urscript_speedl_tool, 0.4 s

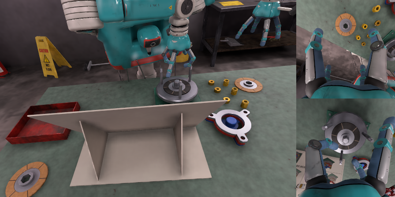R 91 322 573, 0 100 1, 88 1 -47, 49, tips 0 -31 112, 95 0 110, 0 31 111, -95 0 110. L 424 264 661, 0 100 0, -22 0 -98, 126, tips 0 72 123, 72 0 124, 0 -72 123, -73 0 123. Base. Camera 490, -6 64 76, 100 9 0

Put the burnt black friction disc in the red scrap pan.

speedl(in_tool([-0.002, 0.002, 0.031, 0.00, 0.00, 0.00]), a=5) # right
rq_move(155) # right
set_thumb([0.000, 0.000, 0.000]) # right
set_index([0.000, 0.000, 0.000]) # right
set_middle([0.000, 0.000, 0.000]) # right
set_ring([0.000, 0.000, 0.000]) # right
speedl(in_tool([-0.001, -0.002, 0.001, 0.00, 0.00, 0.00]), a=5) # left
rq_move(0) # left
set_thumb([0.000, 0.000, 0.000]) # left
set_index([0.000, 0.000, 0.000]) # left
set_middle([0.000, 0.000, 0.000]) # left
set_ring([0.000, 0.000, 0.000]) # left
set_base([0.000, 0.000, 0.000])
